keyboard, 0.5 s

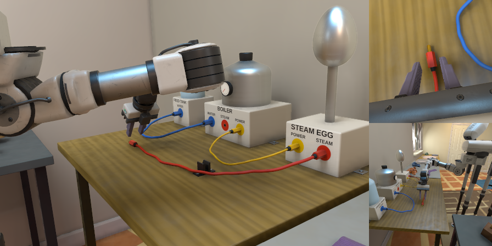R -184 287 1098, -33 82 47, 83 1 56, 34. Base. Camera 345, -1 24 97, 100 5 0

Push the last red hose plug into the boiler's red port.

> a8 f33 w10 e1
